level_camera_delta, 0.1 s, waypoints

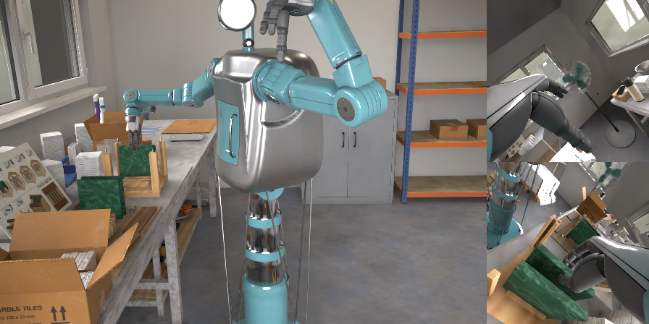R -476 483 1972, 1 100 0, 0 0 -100, 9, tips 15 37 123, 23 61 125, 6 60 125. L 60 35 960, -25 86 -45, 29 51 81, 96, tips 15 12 123, 21 -106 124, 4 -106 125. Base. Camera 666, -1 27 96, 100 3 0

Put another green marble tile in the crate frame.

R500504499500500500491t502525488i498488496m499486492 L501500500t500500500 B499500500
